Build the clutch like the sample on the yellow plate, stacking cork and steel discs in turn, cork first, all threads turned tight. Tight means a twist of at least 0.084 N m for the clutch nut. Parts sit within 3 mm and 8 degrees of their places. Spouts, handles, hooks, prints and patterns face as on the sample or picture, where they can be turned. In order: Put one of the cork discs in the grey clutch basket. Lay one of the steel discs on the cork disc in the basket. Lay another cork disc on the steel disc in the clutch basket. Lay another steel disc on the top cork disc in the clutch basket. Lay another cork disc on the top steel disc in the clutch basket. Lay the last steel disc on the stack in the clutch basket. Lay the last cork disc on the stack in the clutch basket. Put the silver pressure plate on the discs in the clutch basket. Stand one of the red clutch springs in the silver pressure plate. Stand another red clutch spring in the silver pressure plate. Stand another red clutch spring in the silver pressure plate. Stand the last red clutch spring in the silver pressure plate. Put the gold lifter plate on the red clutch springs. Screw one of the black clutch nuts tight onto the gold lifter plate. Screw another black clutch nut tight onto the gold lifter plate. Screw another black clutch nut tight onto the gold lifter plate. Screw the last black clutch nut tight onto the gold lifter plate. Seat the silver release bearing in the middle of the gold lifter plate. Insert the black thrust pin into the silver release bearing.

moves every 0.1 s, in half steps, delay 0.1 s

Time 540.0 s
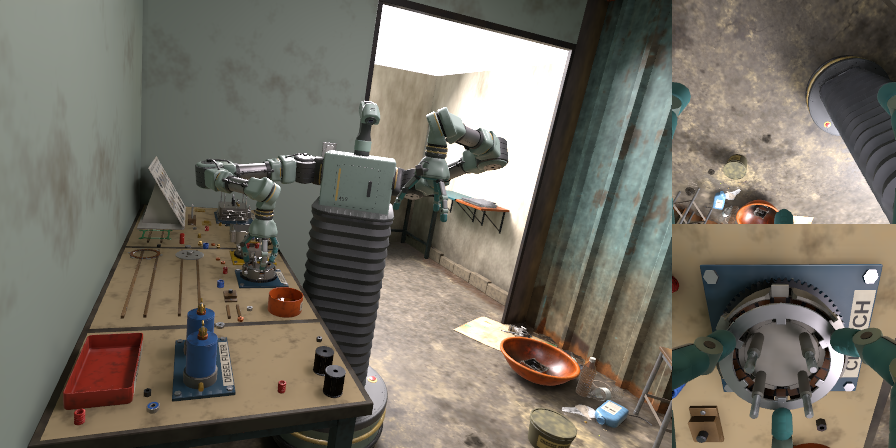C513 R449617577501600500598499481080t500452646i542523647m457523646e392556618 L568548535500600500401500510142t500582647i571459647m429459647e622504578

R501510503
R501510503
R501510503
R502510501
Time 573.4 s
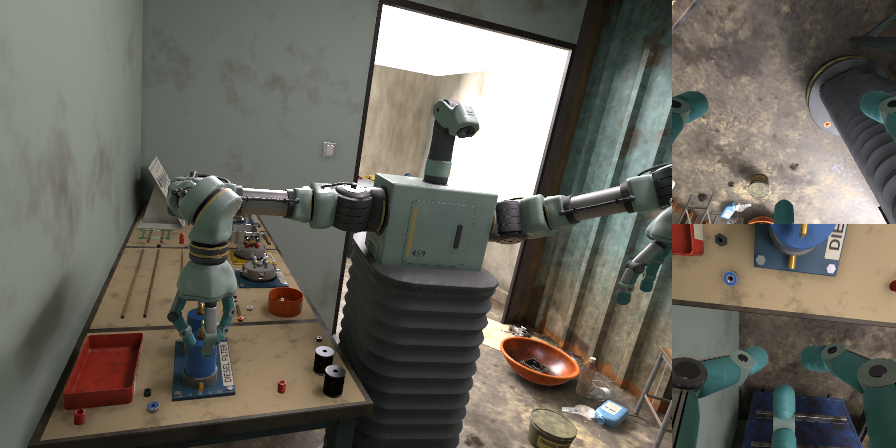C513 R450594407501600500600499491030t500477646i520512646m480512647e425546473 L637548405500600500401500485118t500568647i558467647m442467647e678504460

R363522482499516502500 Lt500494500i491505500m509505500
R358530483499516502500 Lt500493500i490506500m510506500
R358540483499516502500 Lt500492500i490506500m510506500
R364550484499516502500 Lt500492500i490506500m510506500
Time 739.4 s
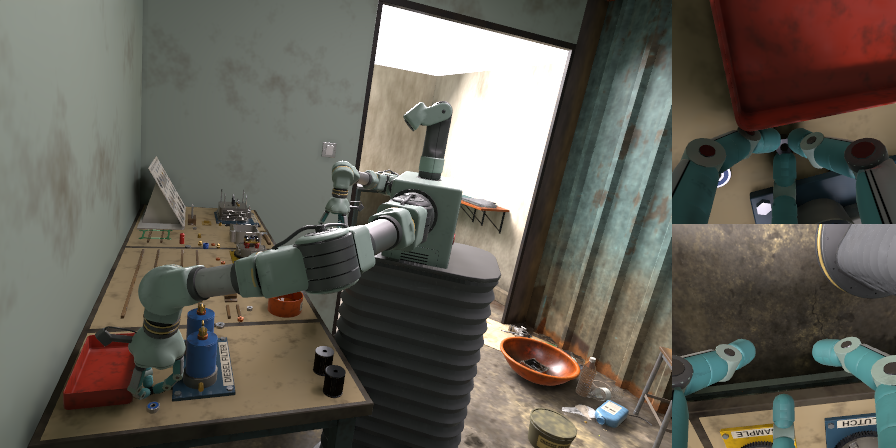C513 R510601630500600500467500406050t500467647i528517646m472516646e562552676 L425630423482597519434474571009t500513646i511494645m489494645e502548402

Lt500502500i502499500m498499500
Lt500503500i503498500m497498500
hold
hold
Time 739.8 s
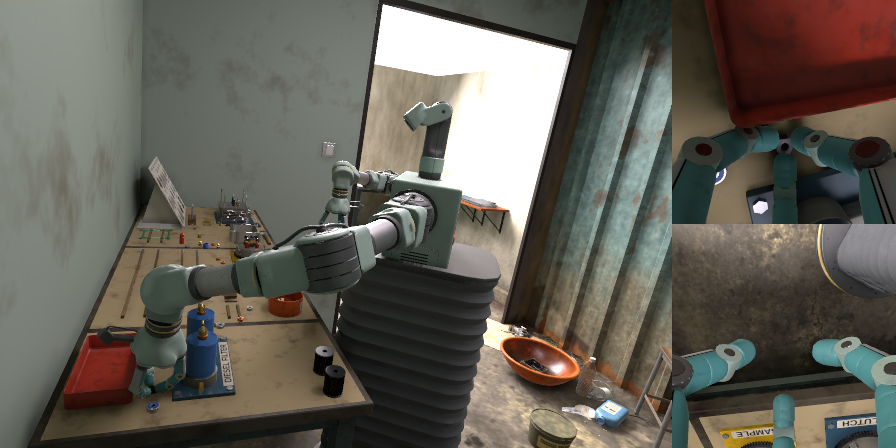C513 R510601630500600500467500406050t500467647i528517646m472516646e562552676 L426630424482597519434474570013t500516646i513494645m488494644e502548402

Li502498501
Lm497498501
L502490501i502497502m497498502
L502480501498500499500t500501500i504496502m496497502
L502476501492500493500m496497502
L501474503485500487500t500502500i502499500m498499500
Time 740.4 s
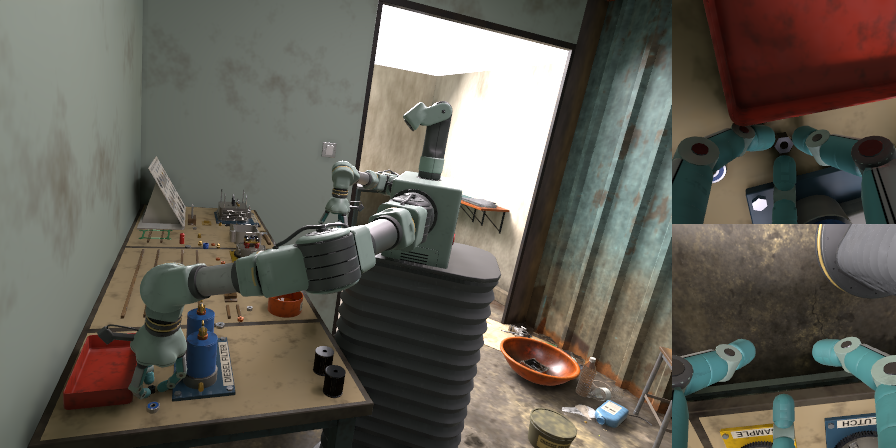C513 R510601630500600500467500406050t500467647i528517646m472516646e562552676 L426629424483597518434475571019t500517646i516491646m484491646e502548402

L499478506478500478500t500502500i501500500
Re497500501 L498482508473500475500t500502501e438480540
L499486506474500476500t500502501m499499501
L499486502479500481500
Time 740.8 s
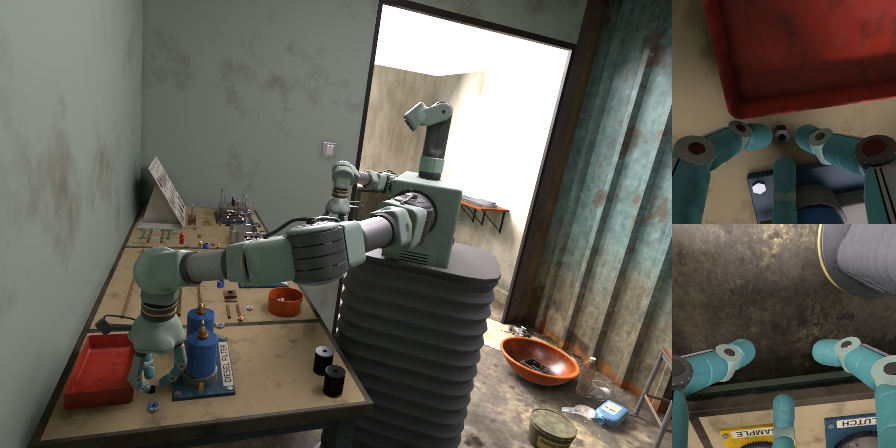C513 R510601630500600500467500406050t500467647i528517646m472516646e562552676 L426626424494600506432492573022t500519646i517491646m483491646e495546407

hold
hold
Li501499501
L502496501
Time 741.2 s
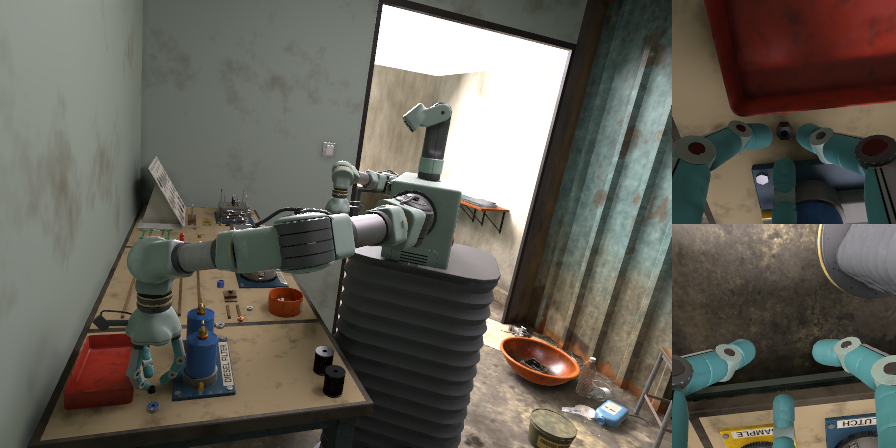C513 R510601630500600500467500406050t500467647i528517646m472516646e562552676 L426625424500600501432499573023t500520647i517491646m482490647e492544409

hold
hold
hold
L502502501498498499500i499501500m501500500
L501510503t500496499i495503498m505503498
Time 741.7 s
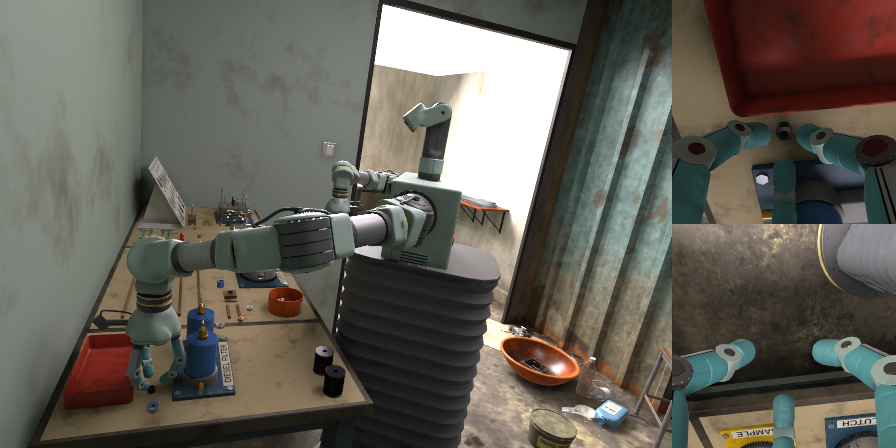C513 R510601630500600500467500406050t500467647i528517646m472516646e562552676 L425625424500600500432499573024t500520647i518490647m482490647e491544409

L501518503t500498500i498501500m502501500
L501524503t500496499i495503498m505503498
L502522501t500501500i501500500m499499500
L502518501t500501500i501500500
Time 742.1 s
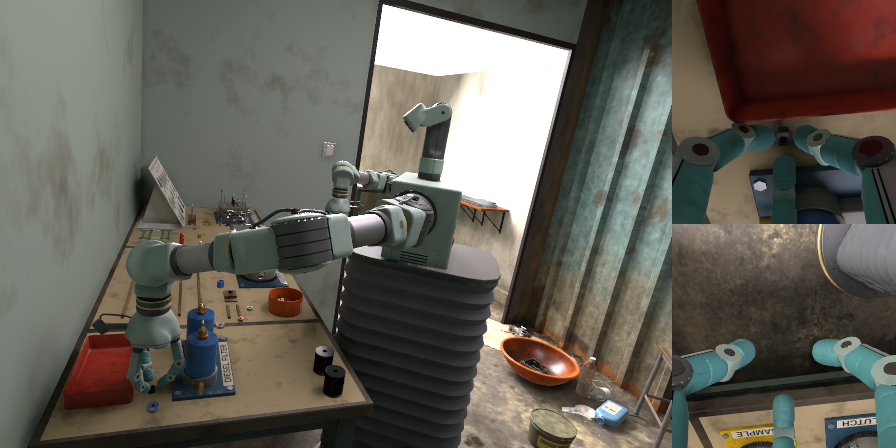C513 R510601630500600500467500406050t500467647i528517646m472516646e562552676 L425628424500600500431500573017t500517646i515492646m486492646e490545410

Lm498499501
Li501499501
L503500499i501499501
Lt500499500i498501499m502501499
